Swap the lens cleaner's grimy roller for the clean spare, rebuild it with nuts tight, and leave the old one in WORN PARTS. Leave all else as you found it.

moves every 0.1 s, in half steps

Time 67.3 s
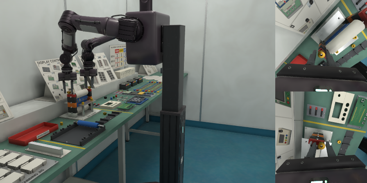C513 R416588667500600500597500478032e475491702 L390588629500600500598500521032e417481568

R503500497500612500500 L503498497500612500500e502504507
R501498498500612500500e496500494 L503498499502612501500e500506504
R504500500500612500500e495498496 L503500499500612500500
R501496498500610500500e496496494 L501498498500610500500e507488520
R503498499500610500500e495504496 L501498498500610500500
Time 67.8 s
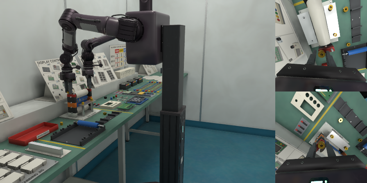C513 R416588666500600500528500404032e475491702 L390588629500600500566500425032e418479569

R503498499500604500480e496500494 L503498497500602500480e507492515
R503498499500564500500 L503498497500564500500e509486516
R503498497500522500500
L501498498500504500500
hold
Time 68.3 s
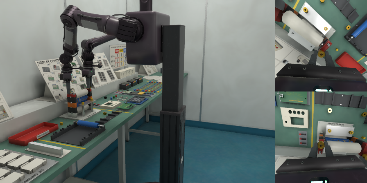C513 R416588666500600500479500402022e475491702 L390588628500600500522500402023e419475572

hold
hold
hold
R502500501500452500500 L502498501502452501500
R502500501500406500500e489478485 L502498501502404501500
R504500501500390500500 L502498501502390501500
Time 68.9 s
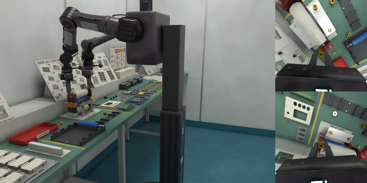C513 R416588666500600500513500401022e474488701 L390588628500600500554500416022e418478570

R504500501500388500500 L502498501500390500500
R504500501500388500500 L502498501500388500500
R504500501500388500500e491472484 L502498501500388500500
R504500501500388500500 L502498501500390500500
R501500503500388500500 L500498500500388500500
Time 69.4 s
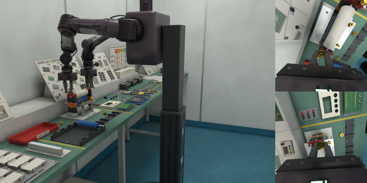C513 R416588666500600500593500463022e473481698 L390588628500600500600500506022e416487566

R501500503500388500500e492486486 L500498500500388500500
R501500503499388502500e496498494 L499498502500390500500
R501500503499388502500e497502497 L499498502500390500500e499518502
R501500503499388502500e498504499 L499498502500388500500e500508504
R501500503499388502500e497504497 L500498500500388500500e502500507
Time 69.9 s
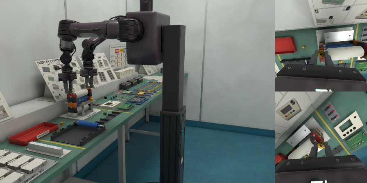C513 R416588666501600500578500563022e472479697 L391588628501600500544500590022e415492564

R501500503499390502500e497500497 L500498500499388502500e500502504
R499500502499390502500e498504499 L500498500499390502500e500504504
R499500502499388502500e498508499 L500498500500390500500e503498510
R499500502499388502500e497502497 L500498500500390500500e500500506
R499500502499388502500e497504497 L500498500500388500500e501502509
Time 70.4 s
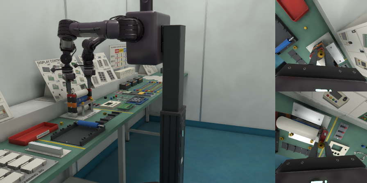C513 R416588666500600500483500599022e472478697 L391588628500600500444500583022e415492563

R500500500500390500500e498506499 L500498500500388500500e503498510
R500500500500390500500e497504497 L500498500500390500500
R500500500499388502500e498506499 L500498500500390500500e500504506
R500500500500388500500e497502497 L500498500500388500500e503498510
R500500500500390500500e496500494 L500498500500388500500e503500510
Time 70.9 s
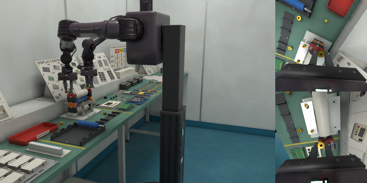C513 R416587666500600500406500534022e472478697 L390588628500600500400500491022e415492563

R501500498500390500500 L500498500501390498500e501498509
R501500498500388500500 L500498500501390498500e499502508
R501500498500396500510 L500498500500398500510e501502509
R503500499500436500500 L500498500500436500500
R503500499500478500500 L502498501500478500500
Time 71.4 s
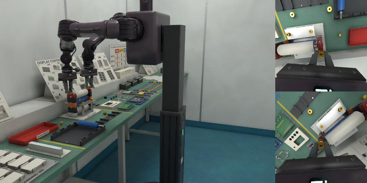C513 R416587666500600500415500447022e471473694 L390588628500600500446500416022e415492564

hold
hold
hold
R503496499500508500500 L503498497500508500500
R503498499500544500500 L503498497500544500500
